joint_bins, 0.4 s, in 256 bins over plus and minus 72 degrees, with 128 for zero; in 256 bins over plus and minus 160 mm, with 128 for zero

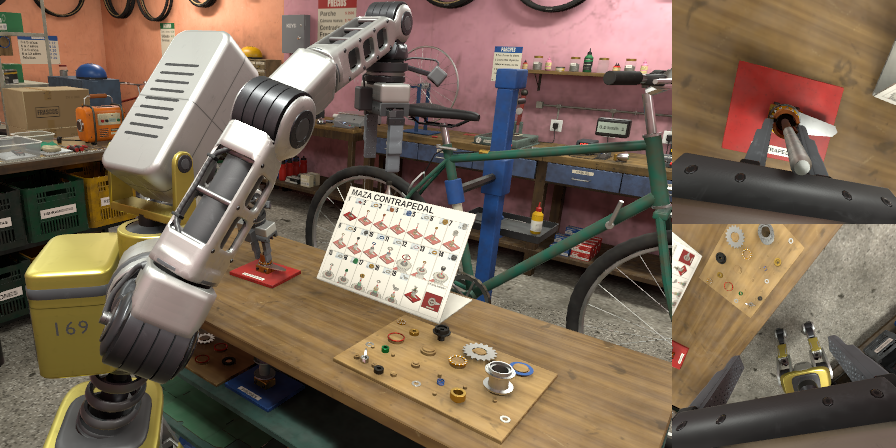R joints 150 -12 -132 38 -16 112 -138, 403 26 497, 0 0 -100, 0 -100 0, 110. L joints 117 106 -120 75 -100 68 16, 277 710 66, 20 19 -96, 70 -71 0, 29. Torso joints 406. Base. Camera 121 -815 661, 23 92 -31, 97 -23 3

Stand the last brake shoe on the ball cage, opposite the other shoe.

128 128 128 128 128 128 128 255 128 128 128 128 128 128 128 103 128 128 128 128
